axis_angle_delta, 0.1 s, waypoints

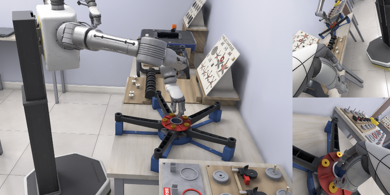R 531 -429 896, 0 0 -100, 0 -100 0, 29, tips 15 28 134, 26 73 135, 7 74 135, -11 44 71. L 365 580 1092, 0 0 -100, -17 99 0, 4, tips 17 -36 122, 19 -66 124, 7 -47 80, -11 -43 71. Base. Camera -117 -1516 1620, 36 81 -46, 92 -38 4

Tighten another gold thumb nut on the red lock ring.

right position: -0.2 0.8 0.0; rotation: 0.00 -0.02 1.00 25.0; gripper: 3.0; thumb: 0.0 0.0 0.0; index: 0.0 0.0 0.0; middle: 0.0 0.0 0.0; ring: 0.0 0.0 -0.1
left position: 0.0 -0.1 0.0; rotation: 0.44 0.66 0.61 0.4; gripper: 0.3; thumb: 0.0 0.0 0.0; index: 0.0 0.0 0.0; middle: 0.0 0.0 0.0; ring: 0.0 0.0 0.0
base: 0.0 0.0 0.0
